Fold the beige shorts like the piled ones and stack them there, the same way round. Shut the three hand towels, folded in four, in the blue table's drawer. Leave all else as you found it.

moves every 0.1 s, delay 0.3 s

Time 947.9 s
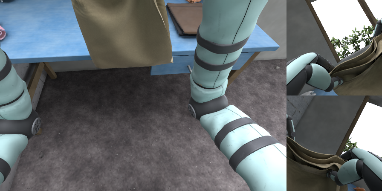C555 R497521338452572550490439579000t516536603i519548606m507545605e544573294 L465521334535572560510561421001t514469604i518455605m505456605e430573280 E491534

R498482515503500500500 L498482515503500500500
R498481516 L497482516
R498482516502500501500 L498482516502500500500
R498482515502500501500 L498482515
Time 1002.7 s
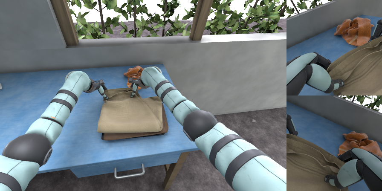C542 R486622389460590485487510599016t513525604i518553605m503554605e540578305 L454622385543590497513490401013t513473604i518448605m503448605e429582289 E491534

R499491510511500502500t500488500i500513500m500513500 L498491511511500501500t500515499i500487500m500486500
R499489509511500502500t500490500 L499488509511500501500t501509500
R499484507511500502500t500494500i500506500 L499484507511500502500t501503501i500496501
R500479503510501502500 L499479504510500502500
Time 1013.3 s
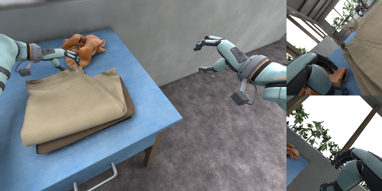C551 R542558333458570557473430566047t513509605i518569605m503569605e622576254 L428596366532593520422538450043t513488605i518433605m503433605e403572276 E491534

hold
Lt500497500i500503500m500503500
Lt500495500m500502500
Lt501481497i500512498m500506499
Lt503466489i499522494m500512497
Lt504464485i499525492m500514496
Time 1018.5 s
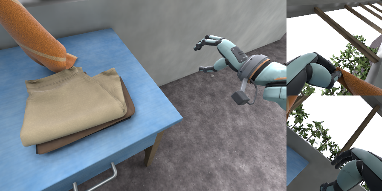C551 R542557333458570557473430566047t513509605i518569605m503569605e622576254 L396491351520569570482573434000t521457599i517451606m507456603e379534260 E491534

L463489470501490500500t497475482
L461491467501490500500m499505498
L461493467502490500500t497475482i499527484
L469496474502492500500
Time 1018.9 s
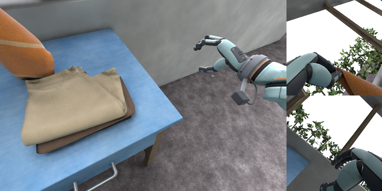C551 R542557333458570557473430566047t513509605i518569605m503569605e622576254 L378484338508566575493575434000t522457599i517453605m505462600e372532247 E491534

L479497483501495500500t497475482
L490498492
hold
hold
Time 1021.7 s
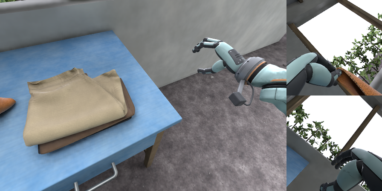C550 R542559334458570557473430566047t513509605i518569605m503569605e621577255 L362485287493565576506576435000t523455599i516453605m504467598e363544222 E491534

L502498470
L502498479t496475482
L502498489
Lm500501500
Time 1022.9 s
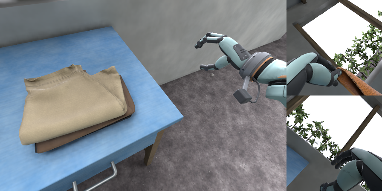C551 R542556332458570557473430566047t513509605i518569605m503569605e622574254 L363482266492567574509574434000t523454599i517453605m504468599e363542217 E491534

L506498504500501500500 B497504502
L506499506 B496505503
L507498506 B496506504
L508498507500501500500 B496507504
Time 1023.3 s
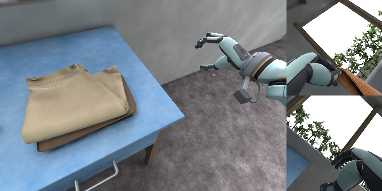C551 R542556332458570557473430566047t513509605i518569605m503569605e622574254 L365482267492567574509574434000t523454599i517453605m504468599e363542217 E491534

L509499509 B495507505
L511499510501502500500 B495508505
L512498510 B494509505
L511498512500501500500 B494509506
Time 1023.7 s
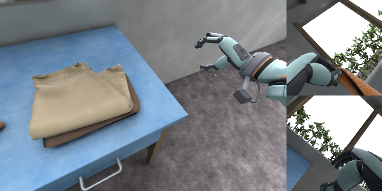C551 R542556332458570557473430566047t513509605i518569605m503569605e622574254 L368482271492567573508574433000t523454599i517453605m504468599e363541217 E491534

L512498511500501500500 B493509507
L514498513500502500500 B493510507
L515498513 B493511507
L515499514501502500500 B492512507
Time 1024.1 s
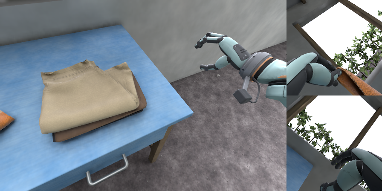C551 R542556332458570557473430566047t513509605i518569605m503569605e622574254 L373482277494567574507574433000t523454599i517453605m504468598e363540217 E491534

L515499515501502500500 B491512508
L516498514501502500500 B491513508
L517498514500502500500 B492513508
L517498516500502500500 B492513508
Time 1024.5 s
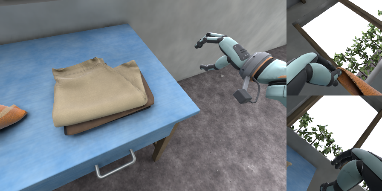C551 R542556332458570557473430566047t513509605i518569605m503569605e621574254 L380482283495567574505574433000t524454599i517453605m504468598e363538216 E491534

L518499517 B491513509
L519498516501502500500 B490514509
L519498515501503500500 B490514509
L518498515 B491514509
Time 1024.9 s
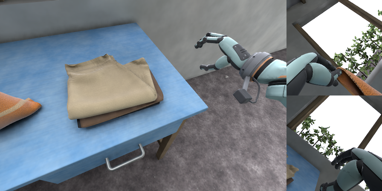C551 R542556332458570557473430566047t513509605i518569605m503569605e622574254 L386482290497567574503574433000t524454599i517453605m504468598e364534217 E491534

L519498516500502499500 B491514509
L519499517500502500500 B490514509
L519499515501502500500 B490513509
L519498514501502500500 B491513509
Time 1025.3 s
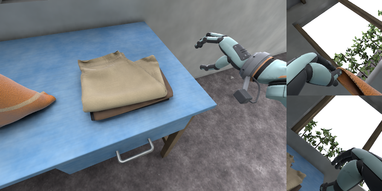C551 R542556332458570557473430566047t513509605i518569605m503569605e621575254 L396482299499567574501574433000t524454599i517453605m504468598e365526215 E491534

L519498515500502500500 B491514509
L518498516500502500500 B491514508
L517498514501502499500 B491513508
L518498513501502499500 B491513509
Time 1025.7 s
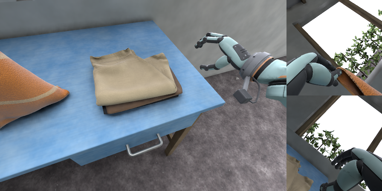C551 R542556332458570557473430566047t513509605i518569605m503569605e621574254 L404482306501567574499574433000t524454599i517453605m504468598e369516212 E491534

L518498513501502500500 B491513508
L517498512501502500500 B492512507
L517498512500502500500 B492511508
L517498513500502500500 B492511508
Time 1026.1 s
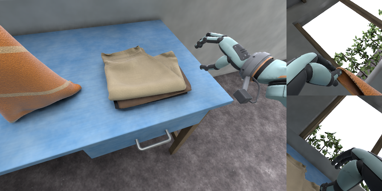C551 R542556332458570557473430566047t513509605i518569605m503569605e621574254 L412482313503567574498574433000t524454599i517453605m504468598e375506211 E491534

L516498511501502500500 B493511507
L514498509 B494510506
L513499509500501500500 B494509506
L513499508500502500500 B494509506
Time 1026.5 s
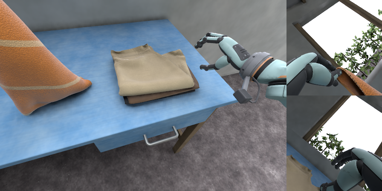C551 R542556332458570557473430566047t513509605i518569605m503569605e621574254 L420482319504567574496574433000t524454599i517453605m504468598e381497212 E491534

L512497507 B494508505
L510498506 B495507504
L510498506500501500500 B496507504
L509499506 B496506504
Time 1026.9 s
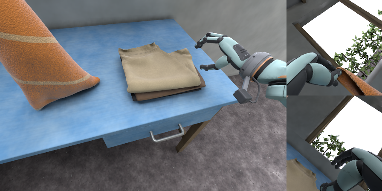C551 R542556332458570557473430566047t513509605i518569605m503569605e622574254 L426482324506567574495574433000t524454599i517453605m504468598e386492214 E491534

L507499505 B496505504
L507498503501501500500 B497504503
L505497501 B498504502
L504498501 B498503501
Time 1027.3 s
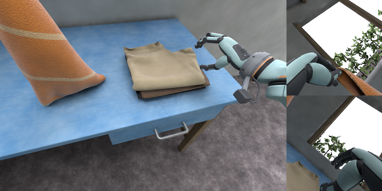C551 R542556332458570557473430566047t513509605i518569605m503569605e622574254 L430482327507567574494574433000t524454599i517453605m504468598e390489216 E491534

L502499501 B499502501
hold
hold
hold
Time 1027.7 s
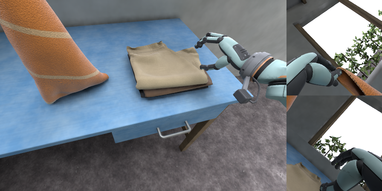C551 R542556332458570557473430566047t513509605i518569605m503569605e622574254 L432482329507567574494574433000t524454599i517453605m504468598e392488218 E491534

hold
L500498498
hold
hold
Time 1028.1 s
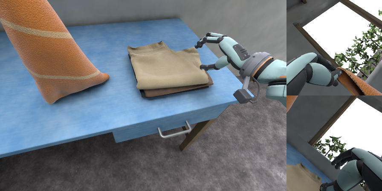C551 R542556332458570557473430566047t513509605i518569605m503569605e622574254 L432482329507567574494574433000t524454599i517453605m504468598e392488218 E491534

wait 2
E504493
E519471
E538443
E553422
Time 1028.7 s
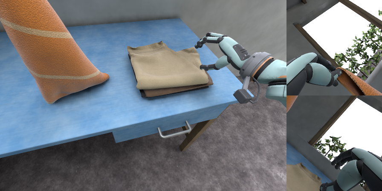C551 R542556332458570557473430566047t513509605i518569605m503569605e622574254 L432482329508567574494574434000t524454599i517453605m504468598e392488218 E492534

E554421
E540442
hold
hold
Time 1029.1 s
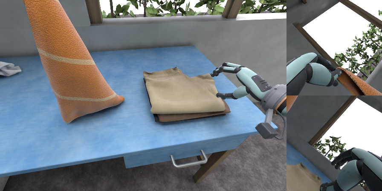C537 R558560321467570563483430569047t513509605i518569605m503569605e625579231 L448486334519567572483574435000t524454599i517453605m504468598e392493231 E501520

hold
hold
hold
hold
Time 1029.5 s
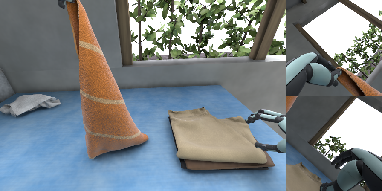C528 R567564313473570566490430571047t513509605i518569605m503569605e624582217 L459490337526567570477574437000t524454599i517453605m504468598e392496240 E507512

hold
Le496505508
Le491513517
L499499499e490517520
Le491517520
Le493516519
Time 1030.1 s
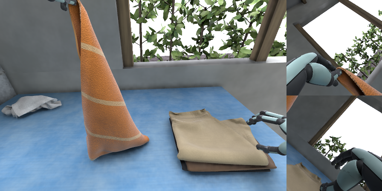C528 R567564313474570566490430571047t513509605i518569605m503569605e624582217 L460490337526567570477574437000t524454599i517453605m504468598e390499243 E507512

Le495515517
Le497515516
Le498514516
Le499513515
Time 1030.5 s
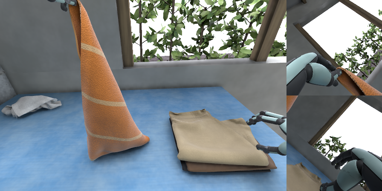C528 R567564313474570566490430571047t513509605i518569605m503569605e624582217 L459490337526567570477574437000t524454599i517453605m504468598e387506251 E507512

Le500513515
Le500514515
Le501514515
Le503514516
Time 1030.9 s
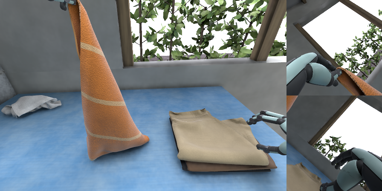C528 R567564312474570566490430571047t513509605i518569605m503569605e625582217 L459490337526567570477574437000t524454599i517453605m504468598e386512257 E507512

Le504516517
Le505517518
Le507515517
hold
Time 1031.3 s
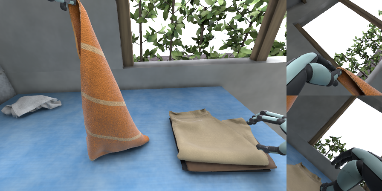C528 R567564312474570566490430571047t513509605i518569605m503569605e624582217 L459490337526567570477574437000t524454599i517453605m504468598e387518263 E507512

hold
hold
hold
hold
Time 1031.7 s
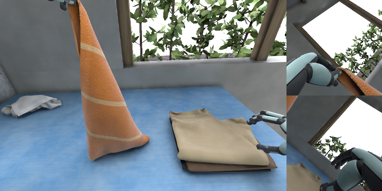C528 R567564312474570566490430571047t513509605i518569605m503569605e624582217 L459490337526567570477574437000t524454599i517453605m504468598e388522267 E507512

hold
hold
hold
L499498498
hold
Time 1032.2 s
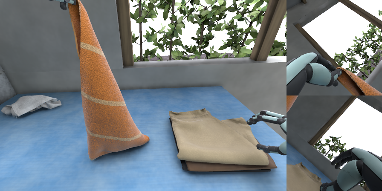C528 R567564312474570566490430571047t513509605i518569605m503569605e624582217 L459490337526567570477574437000t524454599i517453605m504468598e388522267 E507512

hold
R500495498 L500495498e500494497
R500489498e500489499 L500489497e498481488
R499484497501500500500e499483498 L499484495501500500500e496472482
R499481497e498480497 L499480494e497467481
R500477497e497477497 L499477496e500464482
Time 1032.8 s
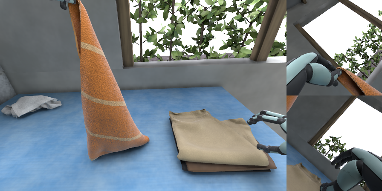C528 R567563313474570566490430571047t513509605i518569605m503569605e625581217 L460489337526567570477574437000t524454599i517453605m504468598e388520265 E507512

R500474498e498474498 L499474498e502462483
R500473499e498473499 L499473499e504464484
R500475500e498475499 L499475499e504467487
R500478499e497477498 L500478499e503469488
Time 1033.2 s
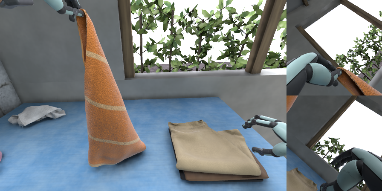C525 R568565320474570567490429570047t513509605i518569605m503569605e625583223 L460491343526566570477575438000t524454599i517453605m504468598e388516264 E507512

R500479499e497478497 L500479499e503470489
R499479499e497478498 L499479499e503470490
R499478499e497478498 L499478499e504470490
R500477499e497478498 L500478499e505470490
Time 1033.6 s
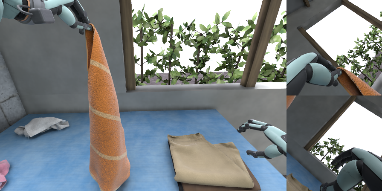C522 R569568327474570567491429570047t513509605i518569605m503569605e625585228 L461494350526566570477575438000t524454599i517453605m504468598e390514265 E507512

R500477499e497478498 L500478499e505470491
R500478499e497478498 L499477499e505470491
R500480499e497479498 L499479499e505471492
R500479499e497479499 L500479499e506472492
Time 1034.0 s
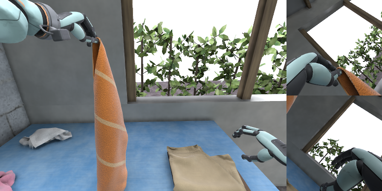C519 R570570333474570567491429570047t513509605i518569605m503569605e625586234 L462496357526566570477575438000t524454599i517453605m504468598e393513267 E507512

R499479499e498479499 L500480499e505473493
R499479499e498479499 L499480499e505473493
R500480499e498479499 L499479499e506473494
R500480499e498480499 L500479499e506474494
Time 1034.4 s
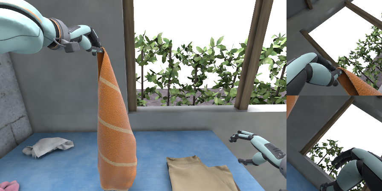C517 R571572338474570567491429570047t513509605i518569605m503569605e624589238 L463498362526566570477575438000t524454599i517453605m504468598e395513269 E507512

R500480499e498480499 L500480499e506474495
R500479500e498479500 L499480500e506474495
R499479499e498479500 L499480500e507473494
R499481499e498481499 L500481499e507474495
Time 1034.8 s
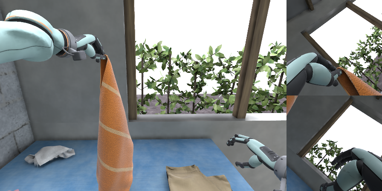C515 R571574344474570567491429570047t513509605i518569605m503569605e624589242 L464500368526566570477575438000t524454599i517453605m504468598e398509270 E507512

R500481499e498481499 L499480499e507474495
R500480499e498480500 L499480500e507474495
R500483499e498481499 L500483499e505477498
R499487500e497484498 L500487499e501482500
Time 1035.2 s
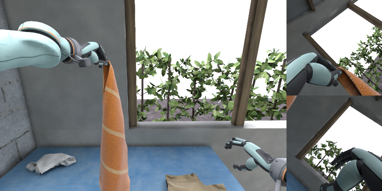C513 R572576347474570567491429570047t513509605i518569605m503569605e624589245 L464502372526566570477575438000t524454599i517453605m504468598e401507271 E507512

R499492500499500500500e498490500 L499492500499500500500e500490502
hold
hold
hold
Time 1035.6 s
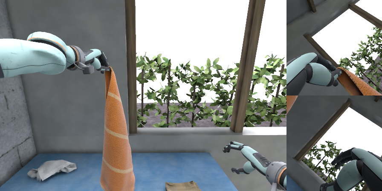C512 R572579350474570566491430571047t513509605i518569605m503569605e623591247 L465505375526567570477575437000t524454599i517453605m504468598e403508273 E507512

hold
hold
hold
hold
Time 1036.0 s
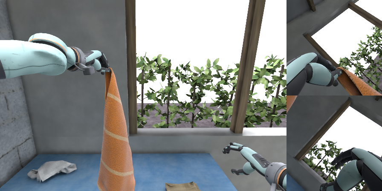C512 R572579350474570566491430571047t513509605i518569605m503569605e623591247 L465505375526567569477574437000t524454599i517453605m504468598e403508273 E507512

hold
hold
hold
L497498499500498500500
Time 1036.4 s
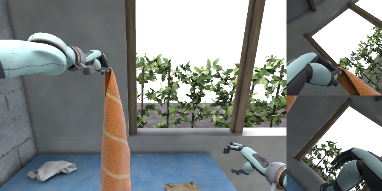C512 R572578350474570566491430571047t513509605i518569605m503569605e623591247 L465504375526567570477574437000t524454599i517453605m504468598e403508273 E507512

L488500501499493500500
L475502504498486501500e498500500
L462502505498478501500e497501500
L450502503497472500500e498500498
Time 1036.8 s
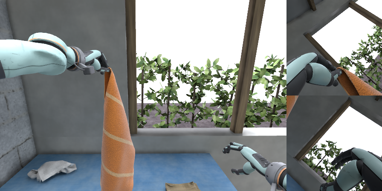C512 R572579350474570566491430571047t513509605i518569605m503569605e623591247 L462505376523568570480574436000t524454599i517453605m504468598e403507273 E507512

L442501499496467500500e500499498
L440497492496464500500e502498499
L441494485496464500500e503497499
L445491481496466499500e504497500
